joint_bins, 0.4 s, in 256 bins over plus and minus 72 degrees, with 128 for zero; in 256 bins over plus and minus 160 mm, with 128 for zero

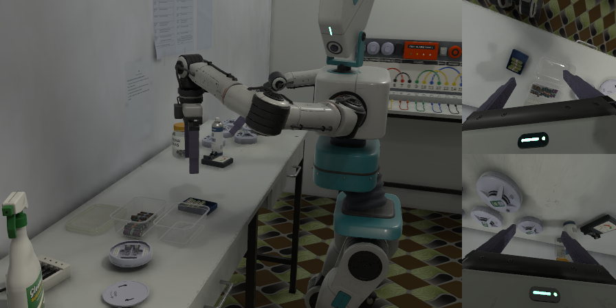R joints 90 91 -96 116 -108 47 -155, 509 -422 89, 63 8 -77, -12 99 1, 122. L joints 110 61 -93 99 102 -103 64, 446 330 187, 0 0 -100, -40 91 0, 128. Torso joints 368. Base. Camera 1 1657 648, 23 -92 -30, -97 -25 2

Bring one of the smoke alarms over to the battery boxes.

122 119 126 110 128 111 121 243 128 128 128 128 128 128 128 255 128 128 128 128
